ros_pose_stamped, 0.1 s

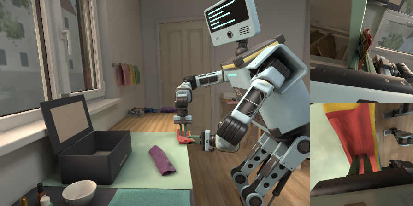R 458 -4 21, 0 7 -100, -100 0 0, 13. L 426 71 16, 97 -24 -1, 1 0 100, 16. Base. Camera 479 1142 389, 13 -98 -14, -99 -12 -5
right_pose: {position: {x: 0.4582, y: -0.0040, z: 0.0209}, orientation: {x: -0.708, y: 0.706, z: 0.024, w: 0.022}}
right_gripper: {position: 0.0127}
left_pose: {position: {x: 0.4263, y: 0.0707, z: 0.0159}, orientation: {x: 0.561, y: 0.436, z: 0.434, w: 0.555}}
left_gripper: {position: 0.0158}
base: {forward: 0.0000, left: 0.0000, turn_left: 0.000}

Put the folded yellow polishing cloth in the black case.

right_pose: {position: {x: 0.4583, y: -0.0050, z: 0.0319}, orientation: {x: -0.708, y: 0.706, z: 0.025, w: 0.022}}
right_gripper: {position: 0.0129}
left_pose: {position: {x: 0.4264, y: 0.0707, z: 0.0159}, orientation: {x: 0.561, y: 0.436, z: 0.434, w: 0.554}}
left_gripper: {position: 0.0138}
base: {forward: 0.0001, left: 0.0000, turn_left: 0.000}
